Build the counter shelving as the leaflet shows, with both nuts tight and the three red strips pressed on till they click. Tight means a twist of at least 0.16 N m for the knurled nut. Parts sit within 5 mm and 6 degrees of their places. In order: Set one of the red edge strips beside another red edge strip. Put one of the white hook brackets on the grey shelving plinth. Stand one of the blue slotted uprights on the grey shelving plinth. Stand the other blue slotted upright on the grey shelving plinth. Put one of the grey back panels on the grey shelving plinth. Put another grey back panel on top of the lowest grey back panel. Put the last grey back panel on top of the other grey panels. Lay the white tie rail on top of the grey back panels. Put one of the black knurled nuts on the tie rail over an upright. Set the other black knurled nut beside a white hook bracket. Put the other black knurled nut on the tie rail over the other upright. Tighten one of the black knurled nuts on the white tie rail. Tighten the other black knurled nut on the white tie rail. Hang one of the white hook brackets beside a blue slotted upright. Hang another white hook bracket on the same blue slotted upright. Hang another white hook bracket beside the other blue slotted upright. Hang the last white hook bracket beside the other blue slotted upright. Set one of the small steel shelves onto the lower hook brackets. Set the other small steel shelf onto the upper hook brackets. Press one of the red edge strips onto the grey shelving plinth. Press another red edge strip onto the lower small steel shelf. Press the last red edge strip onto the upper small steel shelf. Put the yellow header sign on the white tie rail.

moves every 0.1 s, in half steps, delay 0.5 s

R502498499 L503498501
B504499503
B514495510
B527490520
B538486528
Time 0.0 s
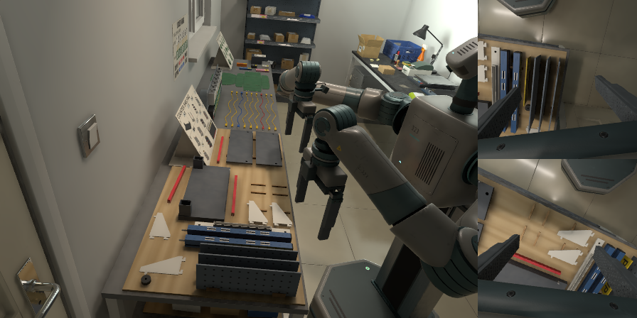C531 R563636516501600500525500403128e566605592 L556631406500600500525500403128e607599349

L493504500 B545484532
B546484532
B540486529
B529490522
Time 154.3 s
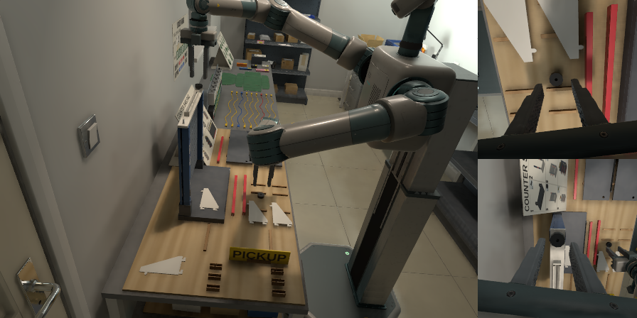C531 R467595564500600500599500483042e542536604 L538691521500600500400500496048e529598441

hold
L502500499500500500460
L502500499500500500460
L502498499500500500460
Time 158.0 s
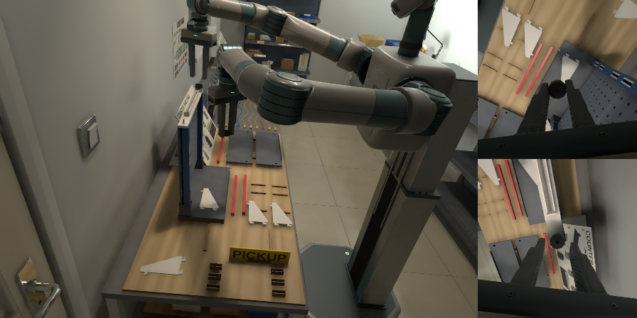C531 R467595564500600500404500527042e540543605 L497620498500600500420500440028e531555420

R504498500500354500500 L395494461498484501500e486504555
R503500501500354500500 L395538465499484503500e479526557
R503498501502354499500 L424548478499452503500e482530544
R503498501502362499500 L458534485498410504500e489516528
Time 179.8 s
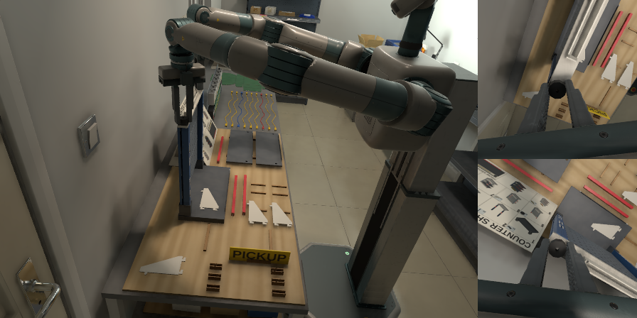C531 R467606564500600500536500407029e539553608 L464606484500600500587500549028e531543430

R503498501500648500500 L503498498500648500500
R503498501500650500500 L504498500500650500500e494516509
R503498501500650500500 L504498500500650500500
R504498500501650502500 L504498500500650500500
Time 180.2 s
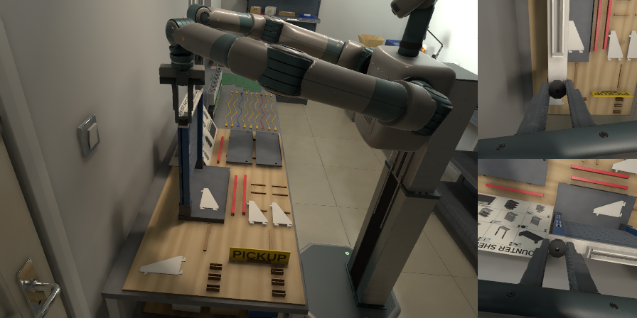C531 R467606564500600500498500400029e539551608 L464606484500600500599500511028e531544430

R504498500501650502500 L503498501500650500500e496512512
R503498498500650500500 L502498499500650500500
R502498499500650500500 L503498501500648500500
R502498499500648500500 L504498500500648500500
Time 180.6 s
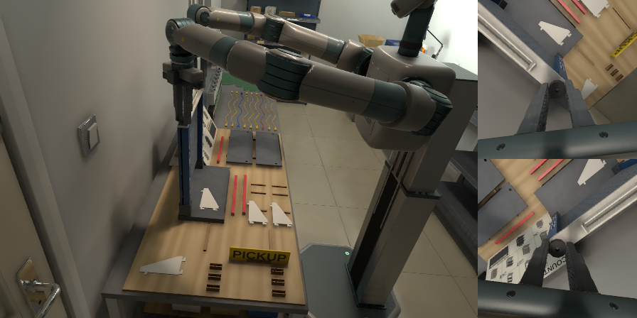C531 R467606564500600500418500442029e539550608 L464606484500600500568500427028e530546429

R504498500501648502500 L504498500500648500500e496512509
R504498500501650502500 L504498500500650500500
R504498500501650502500 L503498498500650500500
R503498501500650500500 L502498499500650500500e497508511
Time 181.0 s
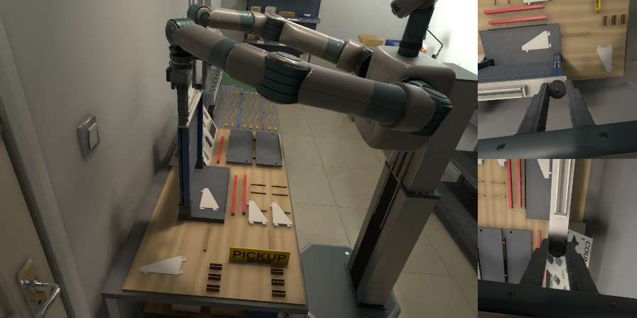C531 R467606564500600500403500522029e540549609 L464606484500600500491500400028e530548429

R503498501500650500500 L502498499501650502500
R503498501500650500500 L503498501501650502500
R504498500501648502500e501486490 L504498500501650502500
R504498500501648502500 L504498500500650500500e497508511
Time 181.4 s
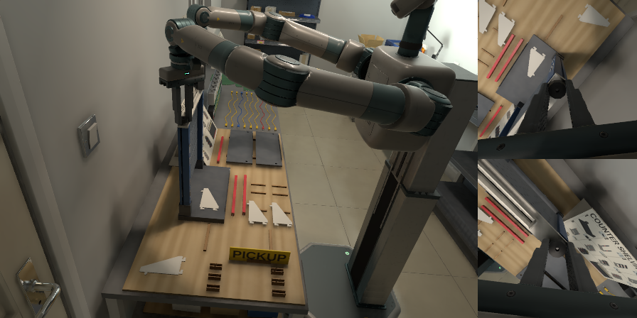C531 R467606564500600500451500587029e540548608 L464606484500600500420501439028e530549429

R504498500500648500500 L504498500500648500500
R503498501500650500500 L503498501501648502500
R503498501500650500500 L503498501501648502500e495508510
R503498501500650500500 L502498499500650500500
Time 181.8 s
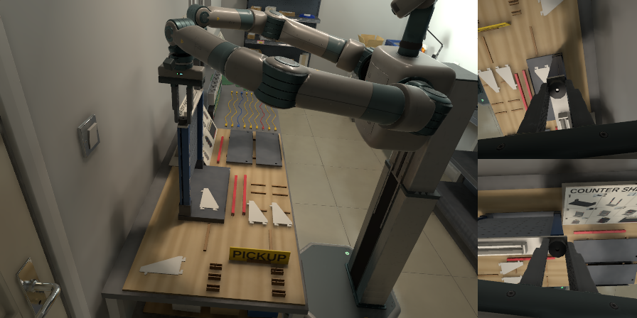C531 R467606564500600500532500595029e540547608 L464606484500600500402500519028e529551429

R504498500500650500500 L502498499500650500500
R504498500500650500500 L503498501501650502500e495508510
R504498500500624500500 L504498500501624502500
R502498499500580500500 L504498500501580502500
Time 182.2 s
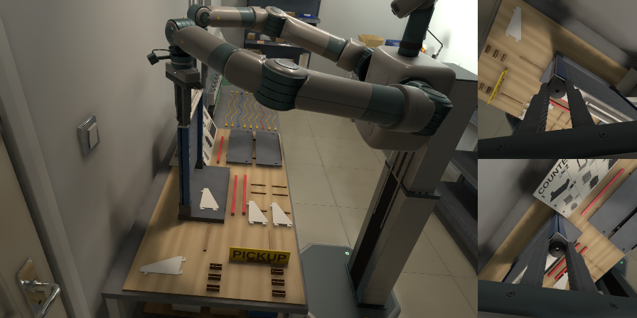C531 R467606564500600500592500540029e541544608 L464606484500600500448500585028e529552430

R503498498500512500515 L504498500500512500515
R502498499500442500510 L502498499500444500510
R504498500500390500500 L503498501500392500500e499496510
R503500501500364500500 L503498501500364500500
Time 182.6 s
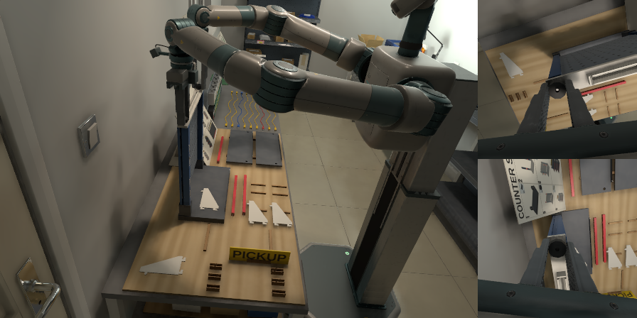C531 R467606564500600500591500458029e541542608 L464606484500600500529500596028e529553430

R503498501500354500500 L504498500500354500500
R503498501500352500500 L504496500500350500500e497496511
R504498500500350500500 L503498498500350500500
R504498500501350502500 L502498499500350500500
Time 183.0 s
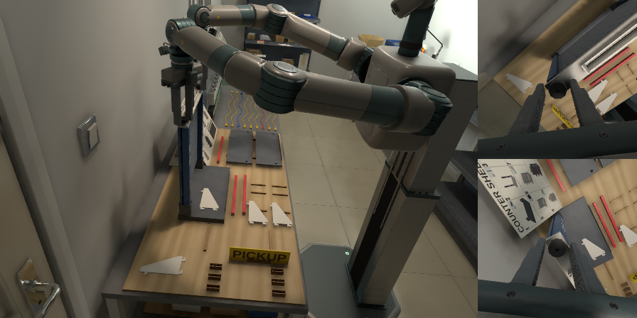C531 R467606564500600500579500439039e541542607 L464606484500600500550500587037e529553430

R503498501501352502500 L502498499500352500500e499496510
R503498501500352500500 L503498501500352500500
R503498501500352500500 L503498501500352500500
R504498500500350500500 L504498500500350500500e497494511
